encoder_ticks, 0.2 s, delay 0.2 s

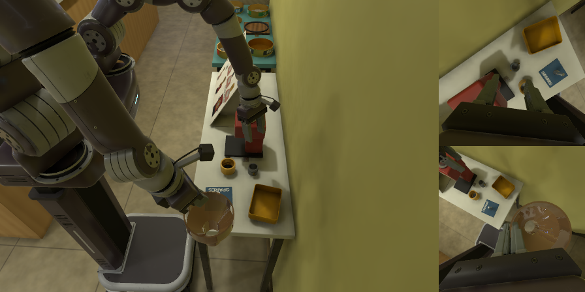R joints 26 -7 45 119 69 25 54, 359 -238 351, 35 27 -90, 58 -81 -1, 6. L joints -3 44 34 77 30 17 109, 510 131 188, 15 -15 -98, -72 -70 0, 54. Torso joints 856. Base. Camera 428 -558 862, -4 68 -73, 100 4 -3
2349,1973,2565,3401,2831,2335,2661,6,2011,2552,2439,2928,2389,2238,3289,54,856,0,0,2048

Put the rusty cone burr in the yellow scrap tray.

2348,1971,2565,3401,2832,2334,2661,0,2111,2338,2609,2961,2636,2213,3122,32,856,0,0,2048
